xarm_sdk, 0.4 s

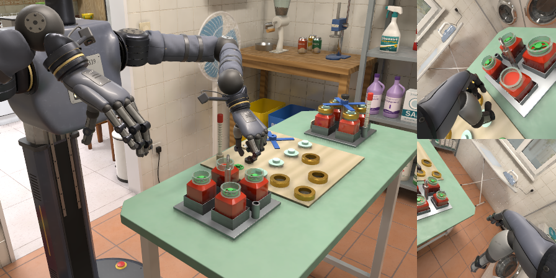R 490 -225 287, 1 0 -100, 94 34 0, 96, tips 15 -12 123, 21 106 124, 4 106 125, -13 107 122, -28 104 102. L 508 206 85, 0 0 -100, -92 40 0, 12, tips 17 -28 107, 17 -66 108, 7 -43 74, -10 -40 66, -21 -39 59. Base. Camera 990 -634 557, -54 74 -39, 81 59 -1
right.set_servo_cartesian([489.6, -225.0, 287.0, 179.7, 0.1, 109.8])
right.set_gripper_position(850)
right.move_thumb(14.9, -12.0, 123.1)
right.move_index(21.1, 105.6, 124.2)
right.move_middle(3.9, 106.3, 125.3)
right.move_ring(-12.5, 106.7, 121.6)
right.move_little(-28.2, 104.4, 102.2)
left.set_servo_cartesian([507.7, 205.9, 84.6, -180.0, -0.1, -113.3])
left.set_gripper_position(103)
left.move_thumb(17.1, -27.8, 106.5)
left.move_index(17.4, -65.9, 107.6)
left.move_middle(6.6, -43.0, 73.7)
left.move_ring(-9.7, -40.4, 65.7)
left.move_little(-21.5, -39.4, 59.1)
base.move(0.0, 0.0, 0.0)

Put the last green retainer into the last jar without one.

right.set_servo_cartesian([489.7, -225.0, 286.9, 179.7, 0.2, 109.8])
left.set_servo_cartesian([461.3, 256.7, 45.9, -180.0, -0.1, -137.9])
left.move_thumb(16.9, -27.8, 106.6)
left.move_index(17.1, -65.9, 107.6)
left.move_middle(5.8, -43.2, 73.1)
left.move_ring(-9.8, -40.2, 65.4)
left.move_little(-20.7, -39.0, 59.3)
